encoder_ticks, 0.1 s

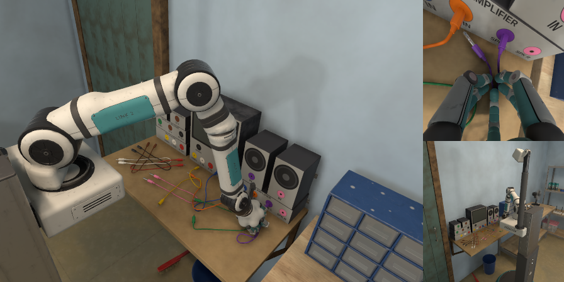R joints 35 63 103 -35 -24 122, 587 -304 21, 58 -13 -81, -45 -87 -18, 18, tips 0 -18 147, 18 -6 146, 10 14 147, -8 14 145, -16 -6 146. Torso joints 894. Base. Camera -95 -623 853, 63 55 -55, 69 -72 7
2452,2764,3218,1645,1780,3437,18,0,-18,147,18,-6,146,10,14,147,-8,14,145,-16,-6,146,894,0,0,2048

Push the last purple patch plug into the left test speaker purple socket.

2451,2771,3212,1645,1778,3438,12,0,-13,147,14,-4,146,8,11,147,-8,12,147,-13,-4,147,893,0,0,2048
